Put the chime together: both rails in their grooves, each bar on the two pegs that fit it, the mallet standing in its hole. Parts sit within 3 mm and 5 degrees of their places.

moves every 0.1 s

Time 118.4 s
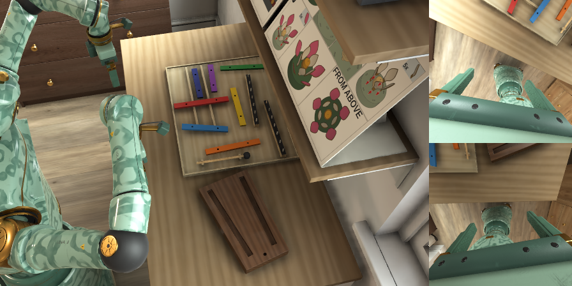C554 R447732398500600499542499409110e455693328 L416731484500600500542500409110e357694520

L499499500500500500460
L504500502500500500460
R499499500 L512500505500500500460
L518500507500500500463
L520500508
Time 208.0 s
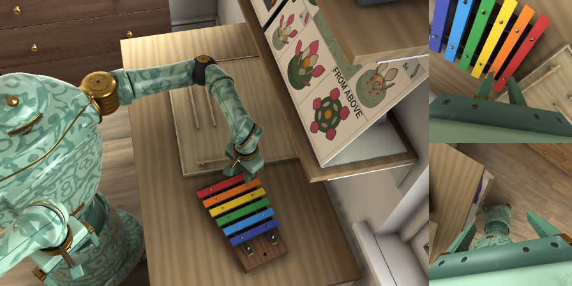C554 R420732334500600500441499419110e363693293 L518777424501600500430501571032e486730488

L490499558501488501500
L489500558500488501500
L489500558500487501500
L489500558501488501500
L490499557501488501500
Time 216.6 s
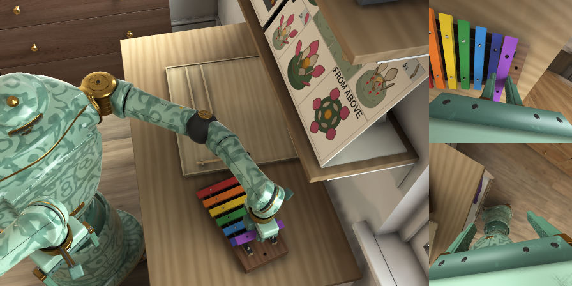C554 R420732334500600499441499419110e363693293 L529776374500600501540501408021e488733432

L504512486499495499500
L503511495
L501508500499499499500
L500504501
L500502501
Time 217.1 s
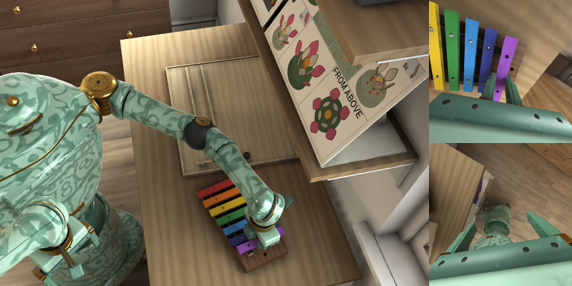C554 R420732334500600499441499419110e363693293 L530781370501600500544500410021e487734428

hold
hold
hold
L500503501
L501506501
L501507501
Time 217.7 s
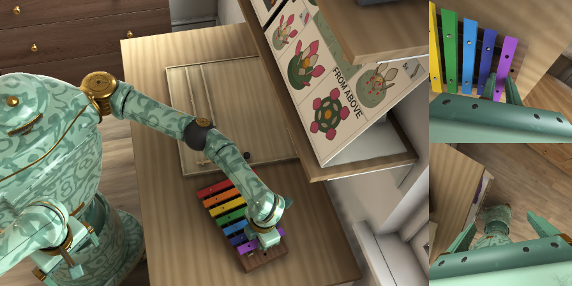C554 R420732334500600500441499419110e363693293 L530783370501600501544500410021e487735428

L500506501
L499506501
L499506500
L499506500
L500505500
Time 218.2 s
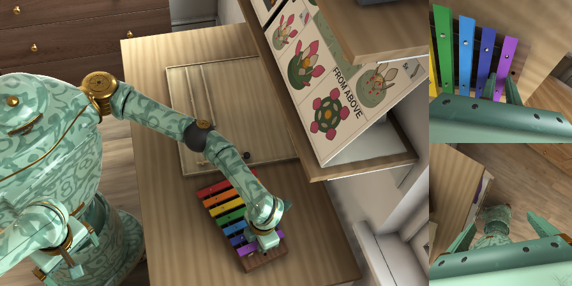C554 R420732334500600500441499419110e363693293 L530786370501600501544500410021e486737428

L500503501
hold
hold
L500501500500500500510
L500501500500500500505
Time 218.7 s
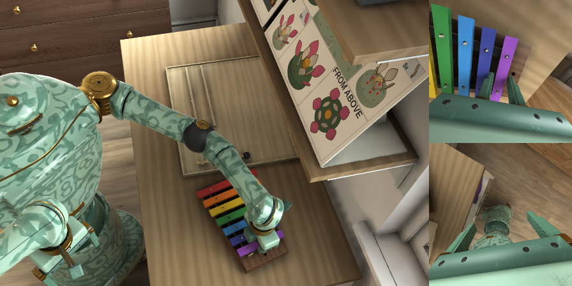C554 R420732334500600500441499419110e363693293 L530787371501600501544500410031e486737428

hold
hold
L499497501
L499488501
L499479503
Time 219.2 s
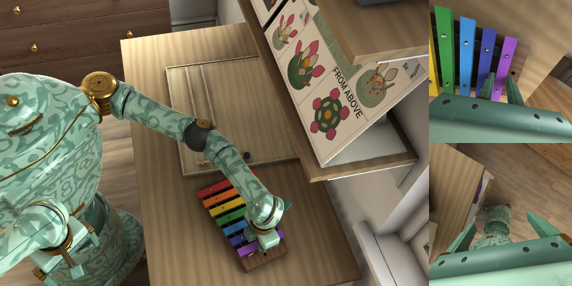C554 R420732334500600500441499419110e363693293 L530785371501600500544500410026e486737428

L496477514499501502500
L493480528498502505496
L492486541497504508500
L490492549497505509500
L488497553497505510500
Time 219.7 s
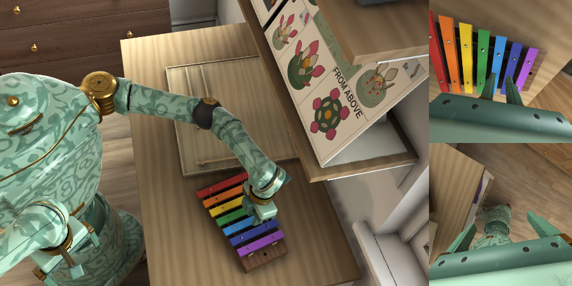C554 R420732334500600500441499419110e363693293 L525777389491600496539500408022e492736447

L487499554497505511500
L488499555497505511500
L488499555497505511500
L487498555497505511500
L487499555498505511500
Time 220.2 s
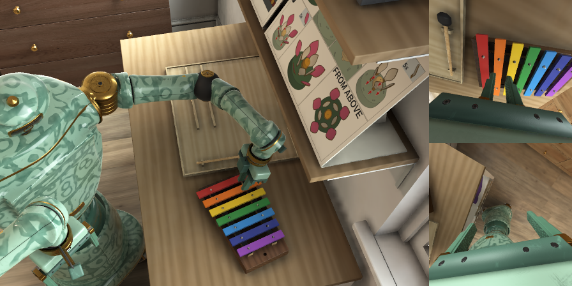C554 R420732334500600500441499419110e363693293 L518777416473596491531499405022e490737475

L488499554498505511500
L488499552498505510500
L489500548498505509500
L490502544499504509500
L492505538499503508500
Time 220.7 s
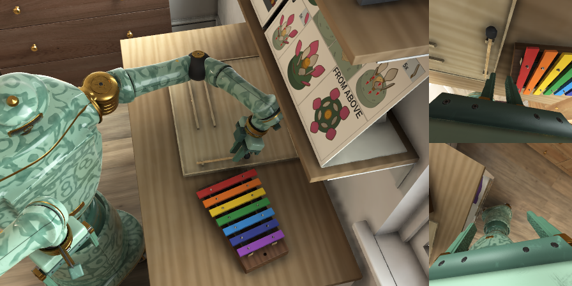C554 R420732334500600500441499419110e363693293 L512777439459591490524500403022e483734494

L493508531499503507500
L494512521499503505500
L496514512500502504500
L498512506
L499507502
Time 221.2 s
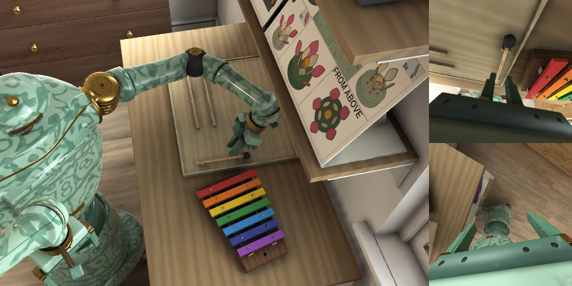C554 R420732334500600500441499419110e363693293 L509784449451586490520500402022e480735499

hold
L500500500
hold
hold
L492514499
L484526498
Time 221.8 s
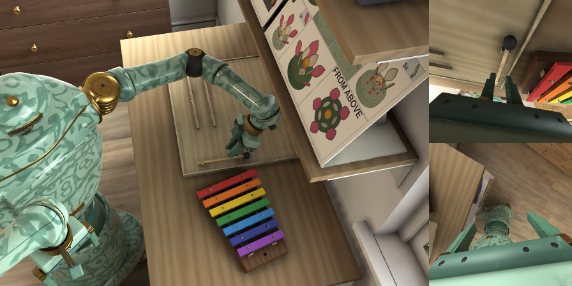C554 R420732334500600500441499419110e363693293 L507788448451587490520500402022e480736499

L483527498
L487519498
L490513499
L493509499
L496506500
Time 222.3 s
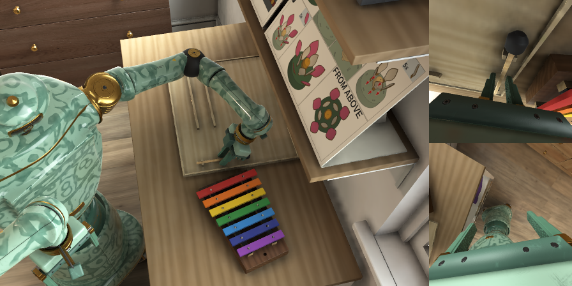C554 R420732334500600500441499419110e363693293 L502796447451587490520500402022e478739502

L497503500
hold
L499500500
hold
L500500500500500500478
L500499500
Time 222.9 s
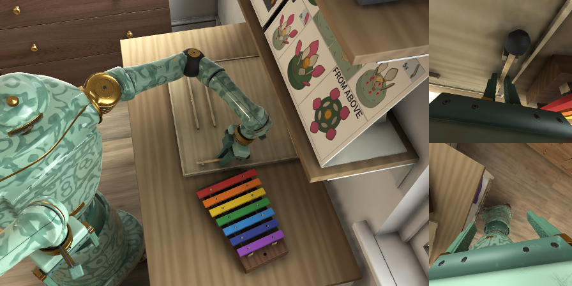C554 R420732334500600500441499419110e363693293 L502797447451587490520500402016e477739502

hold
hold
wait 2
L500488500
L501476498500500499500
L505466491501500493500
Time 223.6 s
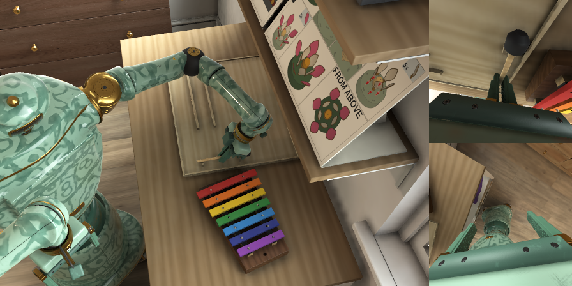C554 R420732334500600499441499419110e363693293 L502792447452587490520500402006e477737503

L511462483502499486500
L516466475503499482500e509497487
L518473468503499481500
L519480465503499482500
L519483464503499481500
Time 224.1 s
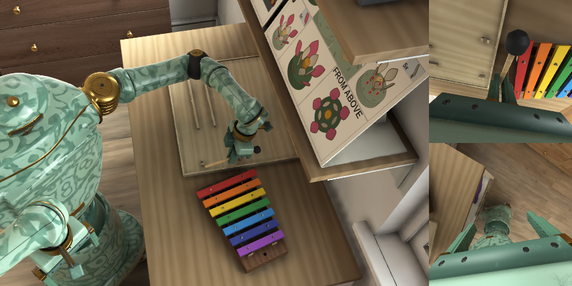C554 R420732334500600499441499419110e363693293 L510778435476597495522500402006e482735495

L518486464504499480500
L517487464504499480500
L517488464503499481500
L516489464503499481500
L515489464504499481500
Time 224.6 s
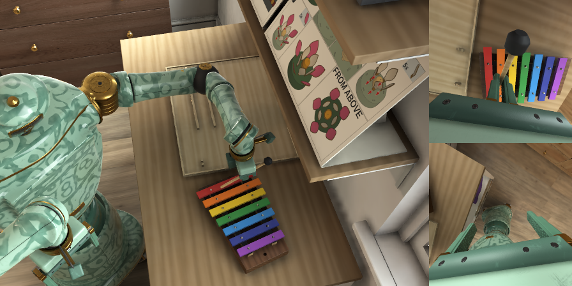C554 R420732334500600499441499419110e363693293 L521770415513599503524500403006e489734478

L514489463504499481500
L513490463504499480500e505502461
L512491463504500480500
L512493463504500481500
L512493462504499481500
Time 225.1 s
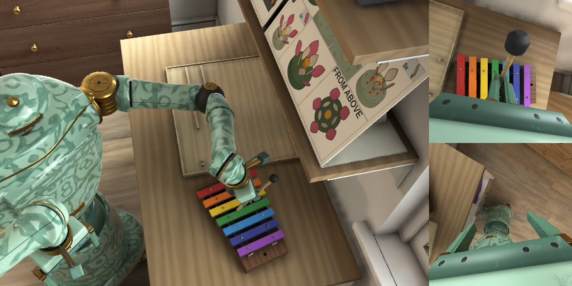C554 R420732334500600499441499419110e363693293 L529765396546588512525500403006e492734458

L511493462504499480500
L510494462504500480500
L510497463504500481500
L510500463504499481500
L508504466504500483500
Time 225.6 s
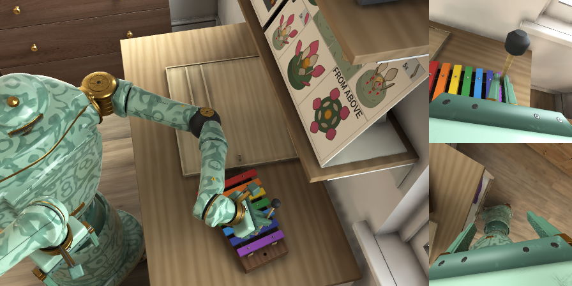C554 R420732334500600499441499419110e363693293 L535762378570569520527500404006e489736435

L506507471504500485500
L503512481503500488500
L501516489503500491500
L500514496
L499509499
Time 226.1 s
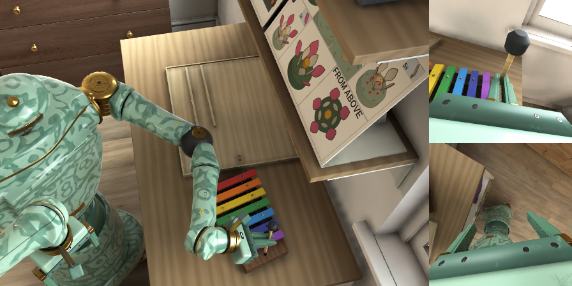C554 R420732334500600499441499419110e363693293 L538767366583550525529500404006e484740424

L499504500
L499502501
L500501501
hold
hold
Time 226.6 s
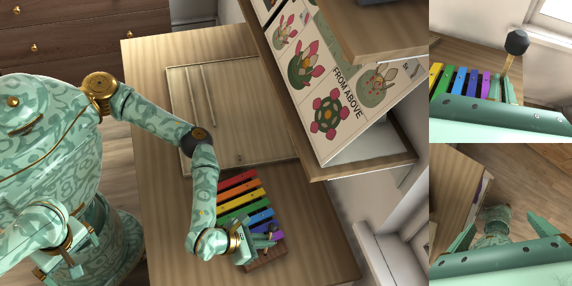C554 R420732334500600500441499419110e363693293 L538769366583551525528500404006e484740424

hold
hold
L499499500500500499500
L499499501
hold
L499500501
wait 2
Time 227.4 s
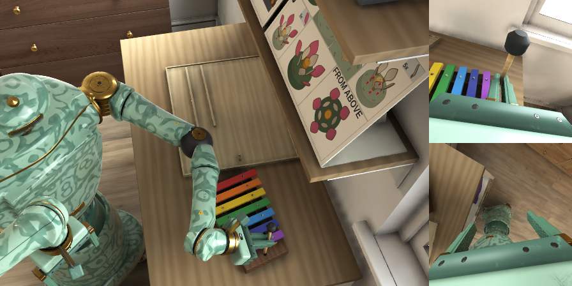C554 R420732334500600500441499419110e363693293 L537769366583550525528500404006e484741424

L500503500
L500507500
L500508500
L499505500
L499503501
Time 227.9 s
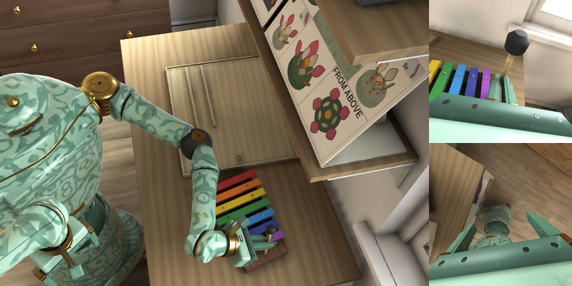C554 R420732334500600500441499419110e363693293 L538771366583550525528500404006e484742424

L499502501
L499501501500500501500
hold
L499500500
hold
L499500500
L499504501
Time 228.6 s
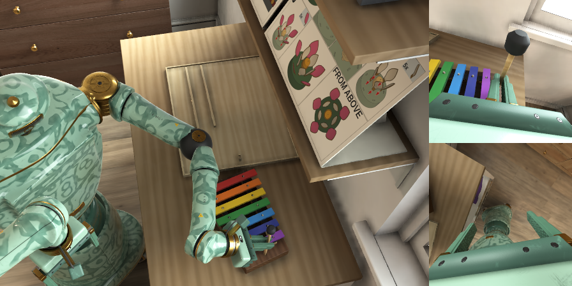C554 R420732334500600500441499419110e363693293 L538772366583550525528500404006e484742424

L499508501
L499510500
L499510500
L499508501
L499506501
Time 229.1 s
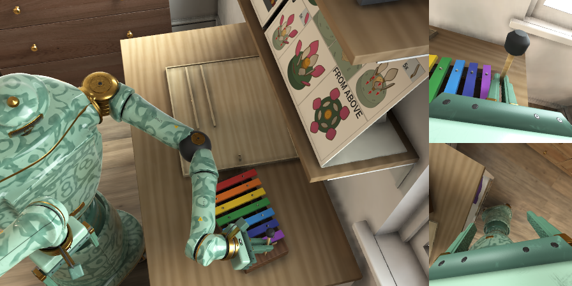C554 R420732334500600500441499419110e363693293 L538777366583550525528500404006e483745424

L499503501
hold
hold
L499501500500500501529
hold
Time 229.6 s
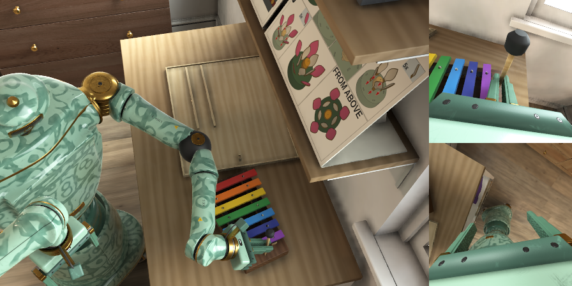C554 R420732334500600500441499419110e363693293 L538778366583550524528500404007e483745424

L500499501
L500498501
L497496500
L491494498
L482489496
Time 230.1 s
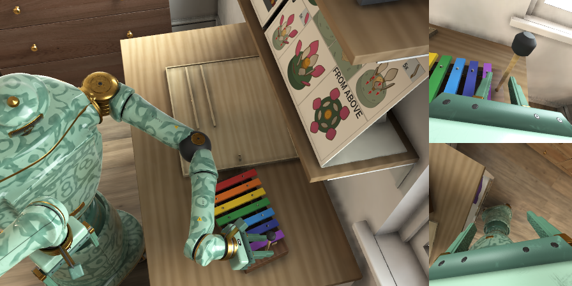C554 R420732334500600500441499419110e363693293 L536777366583550524528500404035e483745424

L473482494e497498494
L467474492e496496491
L462465491e495488487
L462467486500501500500e498461484
L474477490e499427485
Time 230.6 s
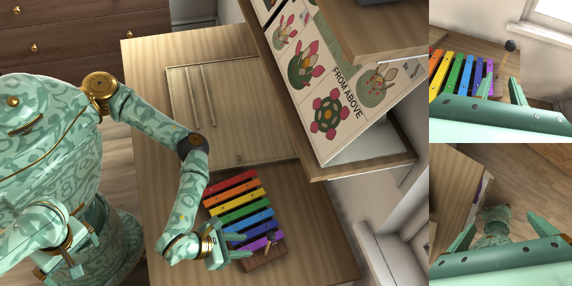C554 R420732334500600499441499419110e363693293 L519764360583550522526499404035e482738419

L490486501501498500500e496428491
L497488505e494454495
L494489502e494475495
L491489499
L491488498e494484496
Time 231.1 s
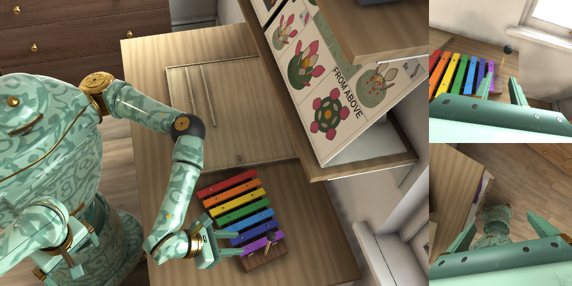C554 R420732334499600500441499419110e363693293 L515758360583550524528500404035e480715416

L490488498e493482496
L490485498e491479495
L490483498e491478497
L493487499
L497495500
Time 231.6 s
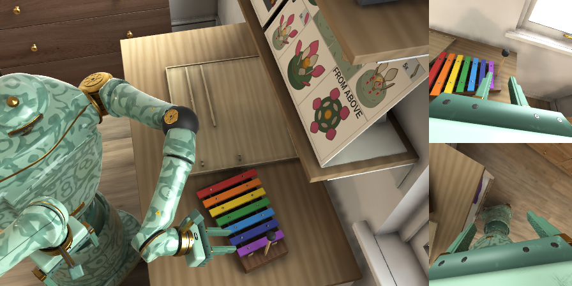C554 R420732334500600500441499419110e363693293 L510751358583550524528500404035e476705414

hold
hold
hold
hold
hold
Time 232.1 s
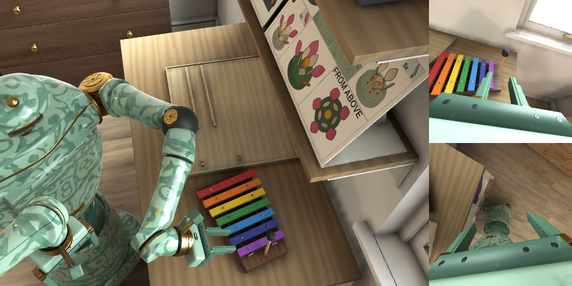C554 R420732334500600500441499419110e363693293 L510751358583550524528500404035e476705413

hold
hold
hold
hold
hold
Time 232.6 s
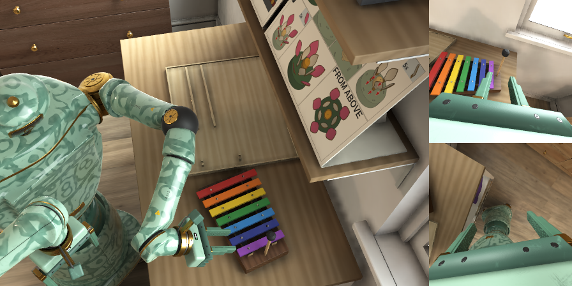C554 R420732334500600500441499419110e363693293 L510751358583550524528500404035e476705413

done
